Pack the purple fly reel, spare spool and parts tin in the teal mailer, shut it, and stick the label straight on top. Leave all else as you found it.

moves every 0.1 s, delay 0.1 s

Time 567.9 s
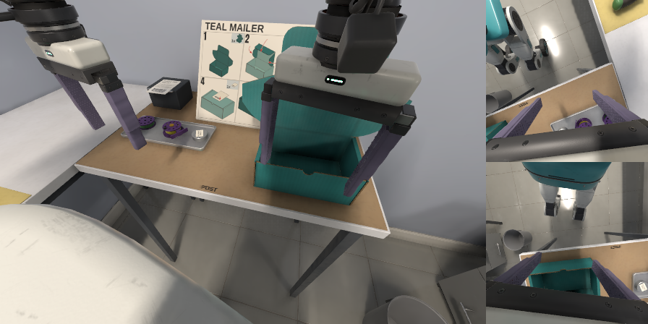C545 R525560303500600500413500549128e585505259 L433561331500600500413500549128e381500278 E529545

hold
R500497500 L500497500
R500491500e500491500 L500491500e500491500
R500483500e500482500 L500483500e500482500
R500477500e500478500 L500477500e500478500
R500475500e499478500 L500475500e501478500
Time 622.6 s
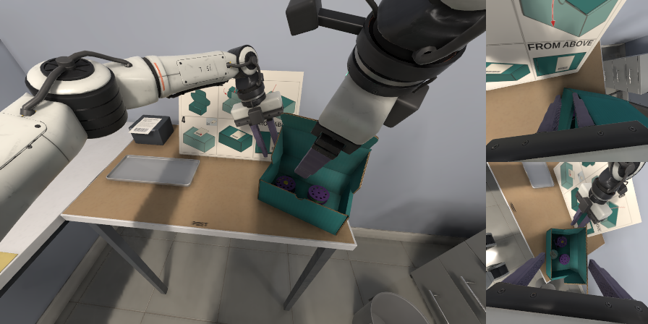C542 R534551320505587550558457569110e599487257 L523591363535593495592464486029e447526313 E510541

L511531475
R503501502 L508532476
L507533478
L506533480
R501501502 L505533480
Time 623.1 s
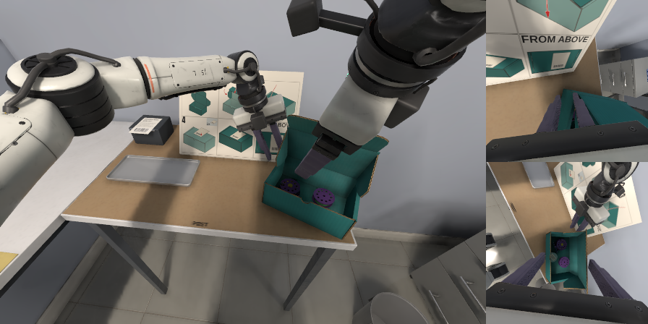C541 R534551320505587550558457569110e600488257 L526591361540592499591460488031e442526313 E510541

hold
hold
R501496502 L504527483497504506500
R501491502 L503522487497503505500
R501486501 L502515491498502503500
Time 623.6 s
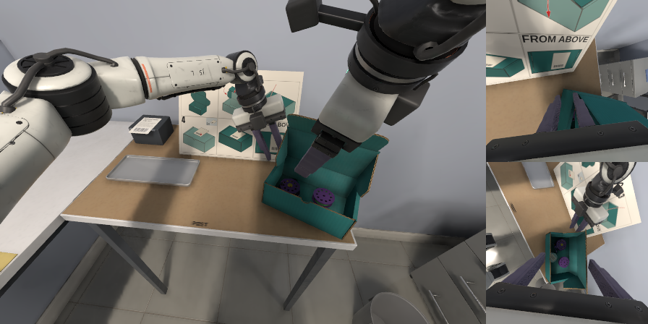C541 R534551320505587550558457569110e600487257 L525591361540591499591460488031e441525313 E510541

R501484501e497494494 L501508495499501502500
R501488501 L501504497500501502500
R501493501 L500500499501501501500
L496494500
R500499500 L491487500
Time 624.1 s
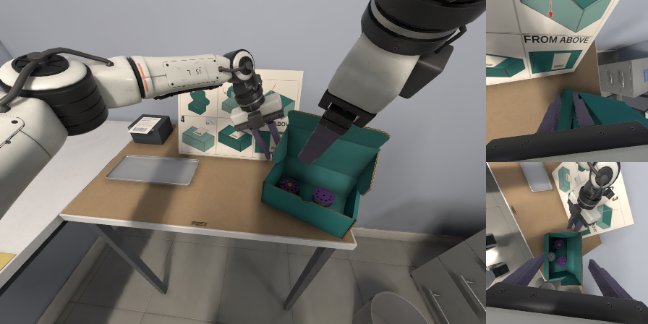C542 R534544320505587550558457569110e598485254 L524590361541591499590459489030e439525313 E510541

L487482501500500501500
L486482501
L489487500
L493492500
hold
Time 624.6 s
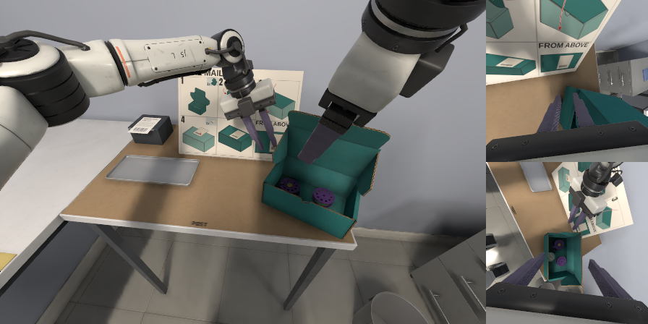C542 R534544320505587550558457569110e598485254 L518582361541591499591459488030e435521312 E510541

hold
hold
hold
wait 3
R502502496500504501460 L497498497502501501500
R505503491500508502460 L494495494504502501500
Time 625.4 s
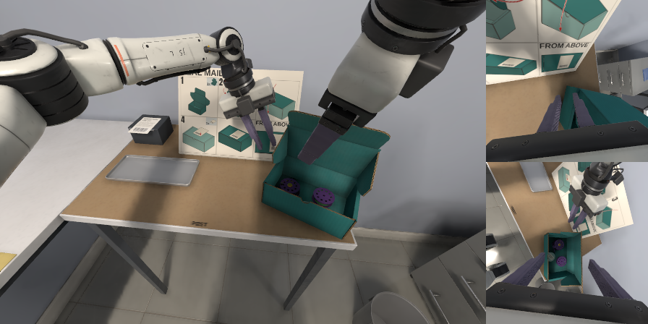C542 R534544320505587550559457569110e598485254 L518581361540592499591460488030e434521311 E510541

R508504486499512504460 L490490492506504502500e485485494
R510507484499516506500 L488487489507505503500
R512508485499518506460 L489487488508506504500
R513508487499518505460 L490488488508506504500
R514509489499517505460 L490488488508505503500
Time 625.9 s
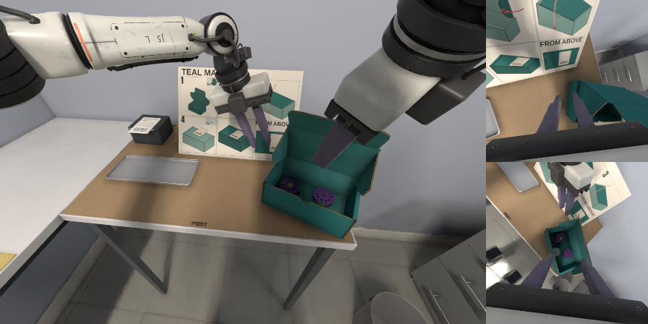C542 R539547312511588546579464550070e600484251 L512575355536593508591467475030e426513308 E510541

R515509491499517506500 L491489488508505503500
R515509494498518506500e505500494 L493489488508506504500
R516509496498518506500e504499495 L494489488508506504500
R516509498499517505500 L495490488508505503500
R515510499499517505500 L498490487508505503500
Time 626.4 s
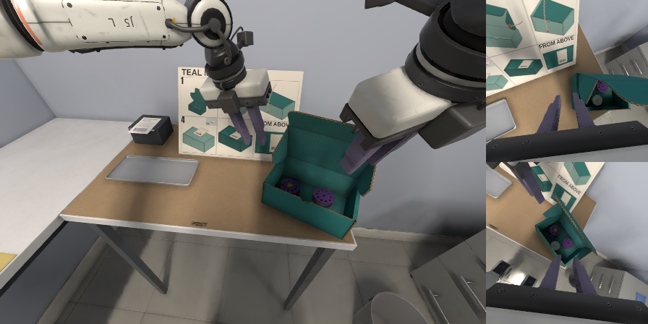C542 R548552309515590540595475520030e604485247 L508569349531593520590478461030e419506303 E510541

R516510500499518505500 L501490486507506504500
R516509501499518506500 L504491486507506504500
R516510502499517506500 L507493486508505503500
R516511503500517505500 L510494487508505503500
R515512504500517505500 L513496488508506503500
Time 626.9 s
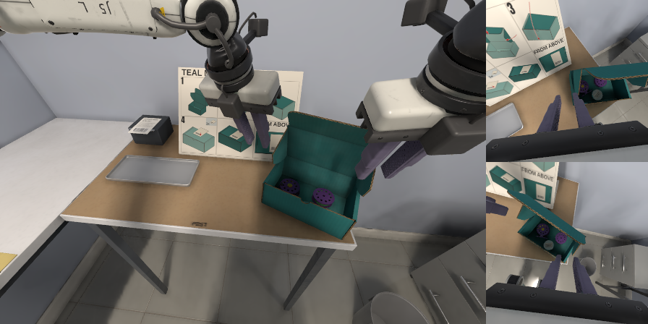C542 R556557309517593533598485491030e607487247 L509565342528591530586490451030e418500300 E510541

R514513504499517505500 L516498490508506503500
R511514504499515505500e502503501 L515503494507504503500
R507513504500512504500 L512506498505503503500
R504509503500507502500 L507506500503503501500
R501506501500503501500 L502504501
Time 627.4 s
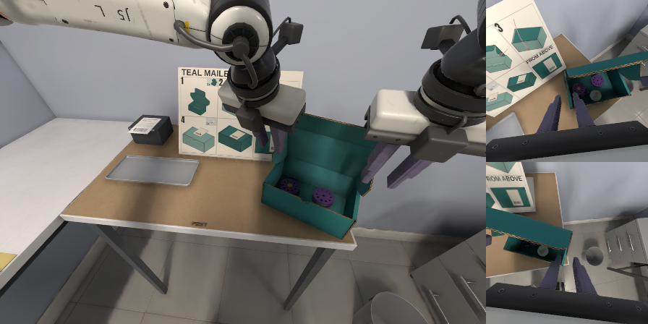C542 R563565311517595527592494461030e609490247 L517565337526588541581503442030e425496299 E510541

R500502500
L500500501500500501500
hold
L500500500500500500500
R500501501500500500495 L500501500500500499495
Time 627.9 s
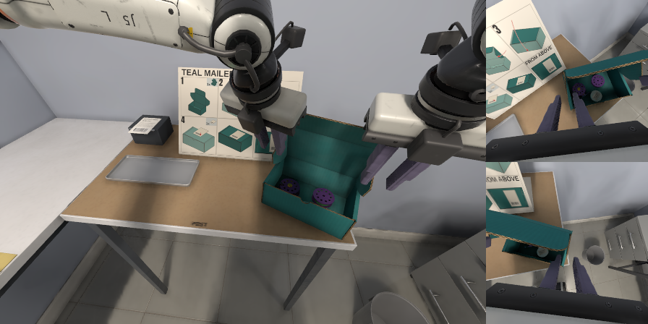C542 R563566311517595526591495460030e610490248 L517566338526588541581503441030e426496299 E510541

R501504506501501500500 L502506503
R503508511503501500500 L504512506
R505516511 L506518509
R505523509 L507521510
R503519506 L505516508
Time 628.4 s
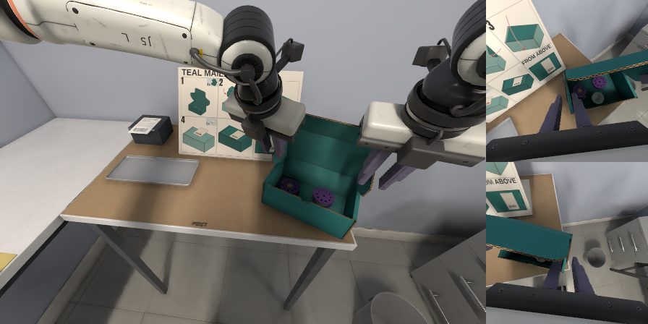C542 R564571315517594529591496459025e610492250 L519572341527587541581503441025e428498301 E510541

R502511503 L503510505501500500500
R500505501 L501504502
R500502500
hold
hold
hold
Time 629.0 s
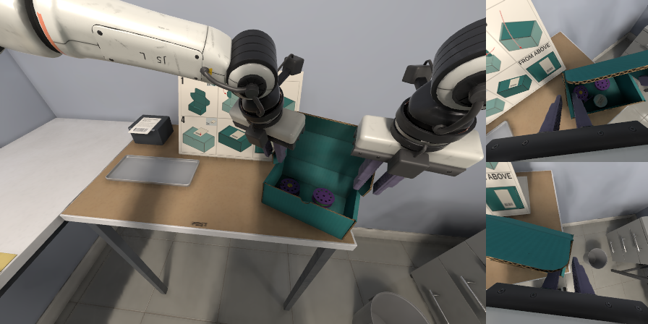C542 R565576317517594529591496459025e610494252 L520576343526587541581503441025e430501303 E510541

hold
L500499500
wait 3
R500500500500500500475 L500500500500500500475
hold
hold
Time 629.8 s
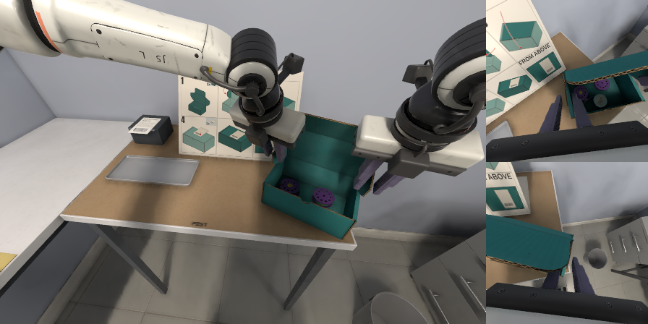C542 R565576317517594529591496459023e610494252 L520575343527587541581503441025e430501303 E510541

hold
hold
hold
R499500501 L499500499500499500500
R497501501502500500500 L497501498500497499500
R492503503504500500500 L494502495501493497500e498493495
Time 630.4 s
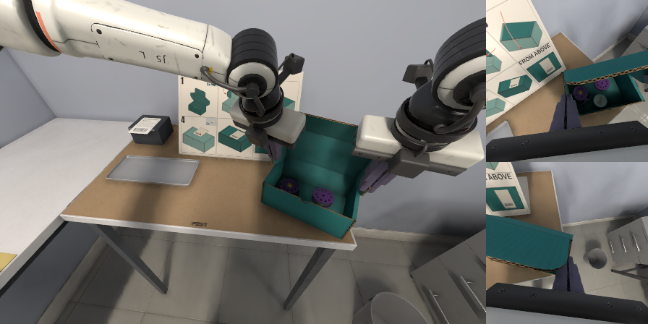C542 R565576317517594529591496459002e610494252 L520575343526587542581504442002e430500303 E510541

R487504505506499500500 L490504491502488496500
R484505506508496500500 L487504489503486495500
R483506508508493500500 L487504488503486496500
R483506509509490499500e495497504 L487504488503487496500
R483507509510487498500 L486505488504489497500
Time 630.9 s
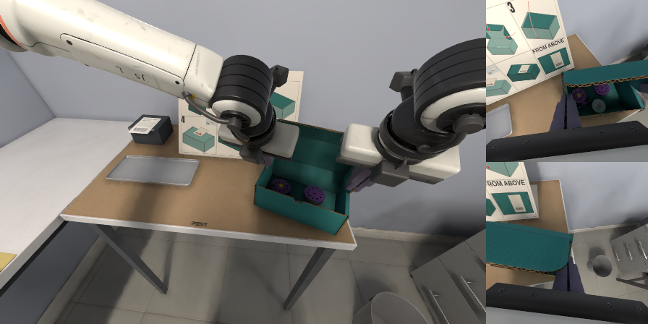C542 R559578319516590539593500462002e608494254 L514577338522582553592500462002e429496300 E510541

R483508509510486498500 L486506488504491499500
R483508509509485498500 L487506488504492499500
R484507508507486499500 L487506487505492499500
R487505506505490500500 L488506487505492499500
R492503503503494500500 L491504490504494500500
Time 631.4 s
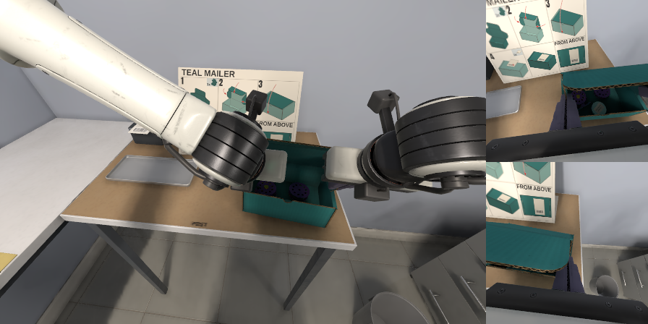C542 R551581324510583556598500482002e607494257 L505581333512574566599499483002e432493298 E510541

R496502501 L494502494504496500500e511497498
R498501500 L497501497503498500500e508497498
hold
hold
hold
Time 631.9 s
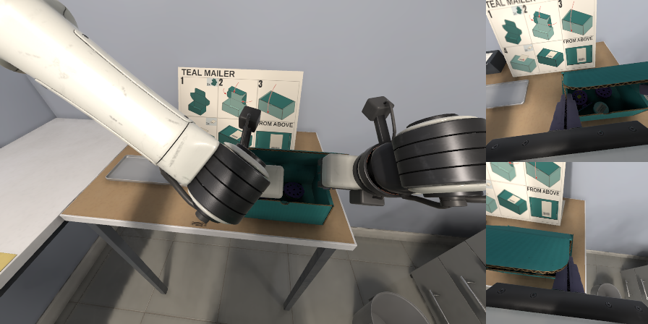C542 R549582324507580560599501488002e607495258 L501582329507571570600499490002e436492297 E510541

R500501499498500501540
R500500499498500501540
R500500499498500500540
R500500500499500500540
R500500500499500500540
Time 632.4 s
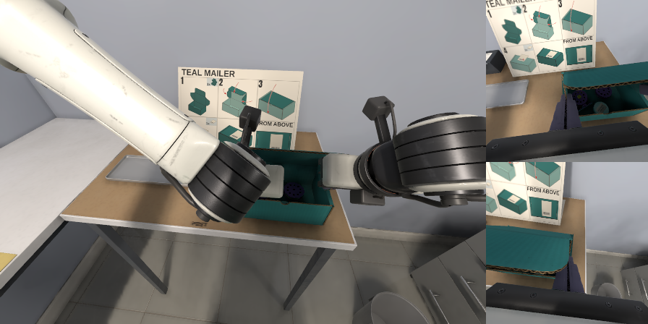C542 R549582324507580559599501488003e607495257 L502582329507571570600499490002e436492297 E510541

R500500500499500500540
R500500500499500500540
R500500500499500500540
R500500500500500500527
hold
